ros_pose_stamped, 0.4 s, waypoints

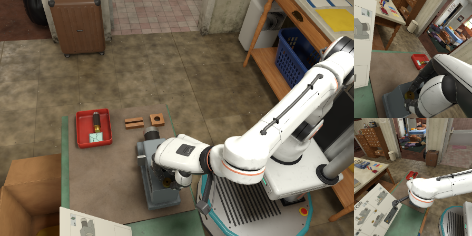R 619 140 173, 4 -4 -100, 65 -76 6, 8, tips 19 45 177, 22 85 178, 9 62 96, -14 58 85, -30 57 77. Base. Camera 760 455 893, -25 -57 -78, -96 26 11
pose: {position: {x: 0.6189, y: 0.1404, z: 0.1729}, orientation: {x: 0.938, y: 0.345, z: 0.014, w: 0.025}}
gripper: {position: 0.0077}
thumb: {thumb_x: 0.0194, thumb_y: 0.0448, thumb_z: 0.1766}
index: {index_x: 0.0223, index_y: 0.0852, index_z: 0.1784}
middle: {middle_x: 0.0091, middle_y: 0.0623, middle_z: 0.0960}
ring: {ring_x: -0.0136, ring_y: 0.0576, ring_z: 0.0854}
little: {little_x: -0.0300, little_y: 0.0574, little_z: 0.0771}
base: {forward: 0.0000, left: 0.0000, turn_left: 0.000}

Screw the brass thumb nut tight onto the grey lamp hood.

pose: {position: {x: 0.6186, y: 0.1401, z: 0.1720}, orientation: {x: 0.957, y: 0.288, z: 0.006, w: 0.030}}
gripper: {position: 0.0000}
thumb: {thumb_x: 0.0247, thumb_y: 0.0708, thumb_z: 0.1685}
index: {index_x: 0.0262, index_y: 0.0612, index_z: 0.1694}
middle: {middle_x: 0.0092, middle_y: 0.0624, middle_z: 0.0907}
ring: {ring_x: -0.0143, ring_y: 0.0595, ring_z: 0.0804}
little: {little_x: -0.0302, little_y: 0.0588, little_z: 0.0730}
base: {forward: 0.0002, left: 0.0000, turn_left: 0.000}
